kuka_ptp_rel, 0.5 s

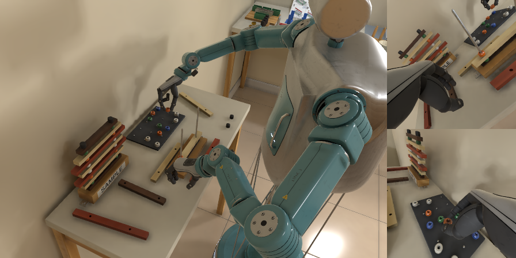R joints 52 53 -68 83 93 -34 8, 522 -228 82, -12 48 -87, 97 26 1, 6, tips 16 31 124, 16 60 125, 6 43 65. L joints 55 55 -87 126 14 -58 69, 409 160 83, 11 -4 -99, -93 34 -12, 34, tips 15 -22 125, 21 -71 125, 4 -71 125. Torso joints 418. Camera 353 841 892, 4 -76 -65, -99 -10 6

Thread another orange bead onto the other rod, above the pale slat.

R: PTP_REL {A1 2.55, A2 9.20, A3 -0.25, A4 27.92, A5 -22.57, A6 -4.48, A7 33.49}
R: GRIP(0.0)
R: SET_thumb({thumb_x 1.2, thumb_y 10.2, thumb_z -4.1})
R: SET_index({index_x 2.1, index_y -8.3, index_z -3.9})
R: SET_middle({middle_x 0.1, middle_y 1.0, middle_z -0.9})
L: GRIP(33.3)
